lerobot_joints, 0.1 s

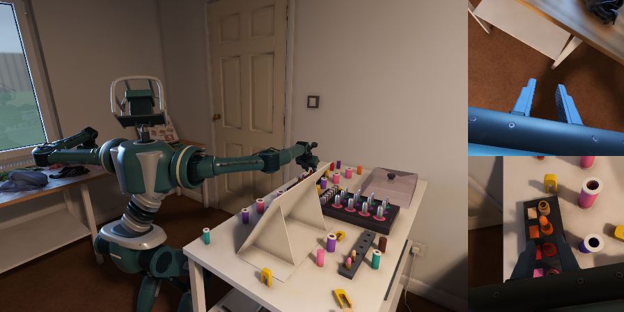R joints 98 66 -103 57 -86 48 2, 614 -604 92, 62 -13 -77, -20 -98 0, 33. L joints 83 132 -74 121 70 -93 -100, 145 649 139, -2 50 -86, 100 4 0, 33. Torso joints 253. Base. Camera -765 -830 603, 85 43 -30, 44 -90 -3
{"right_j1.pos": 98.1, "right_j2.pos": 66.2, "right_j3.pos": -102.5, "right_j4.pos": 56.5, "right_j5.pos": -85.6, "right_j6.pos": 48.0, "right_j7.pos": 2.1, "right_grip.pos": 30, "left_j1.pos": 83.2, "left_j2.pos": 131.8, "left_j3.pos": -73.5, "left_j4.pos": 120.5, "left_j5.pos": 69.7, "left_j6.pos": -92.5, "left_j7.pos": -100.3, "left_grip.pos": 30, "t1.pos": 252.9, "forward.pos": 0.0, "left.pos": 0.0, "turn_left.pos": 0.0}

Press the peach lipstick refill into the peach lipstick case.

{"right_j1.pos": 102.4, "right_j2.pos": 65.7, "right_j3.pos": -101.0, "right_j4.pos": 55.4, "right_j5.pos": -86.8, "right_j6.pos": 53.7, "right_j7.pos": 1.4, "right_grip.pos": 30, "left_j1.pos": 83.2, "left_j2.pos": 131.8, "left_j3.pos": -73.6, "left_j4.pos": 120.5, "left_j5.pos": 69.7, "left_j6.pos": -92.5, "left_j7.pos": -100.3, "left_grip.pos": 30, "t1.pos": 252.9, "forward.pos": -0.2, "left.pos": 0.1, "turn_left.pos": 0.0}
